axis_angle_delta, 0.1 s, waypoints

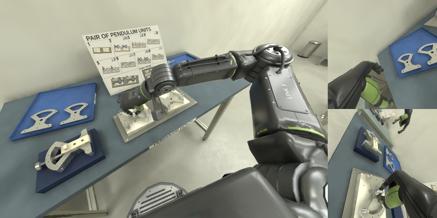R 422 -3 58, 29 3 -96, 24 96 11, 3, tips 14 33 124, 16 58 126, 7 45 64, -10 43 57, -22 42 52. L 420 481 181, 1 0 -100, -96 -26 0, 80, tips 15 1 124, 24 -95 125, 7 -94 125, -10 -40 66, -22 -39 60. Base. Camera 96 -24 408, 64 -22 -74, -33 -94 0

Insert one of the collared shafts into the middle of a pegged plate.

right position: 0.0 0.0 -0.3; rotation: -0.98 0.15 -0.09 0.7; gripper: 0.0; thumb: 0.1 0.8 -0.2; index: 0.1 -0.7 -0.2; middle: 0.0 0.0 0.0; ring: 0.0 0.0 0.0; little: 0.0 0.0 0.0
left position: 0.0 0.0 0.0; rotation: 0.71 -0.31 -0.63 0.4; gripper: 8.1; thumb: 0.0 0.0 0.0; index: 0.0 -0.1 0.0; middle: 0.0 0.0 0.0; ring: 0.0 0.0 0.0; little: 0.0 0.0 -0.1
